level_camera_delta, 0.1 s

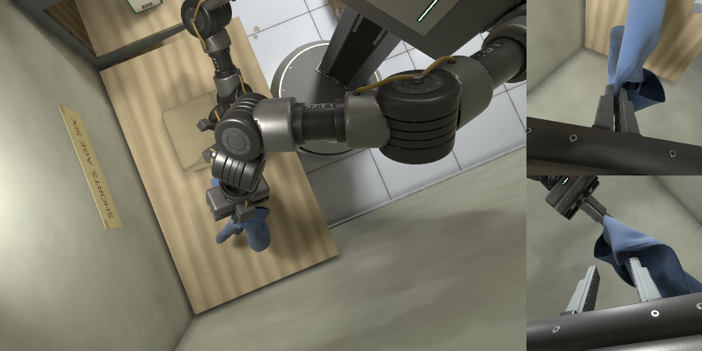R -64 942 69, 19 -61 -77, -80 35 -48, 42. L -54 815 -29, -8 90 -44, 89 26 36, 4. Base. Camera 1226, 0 100 7, 100 0 0

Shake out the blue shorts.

R505493487500500500500 L500500500500500500496 B500500500
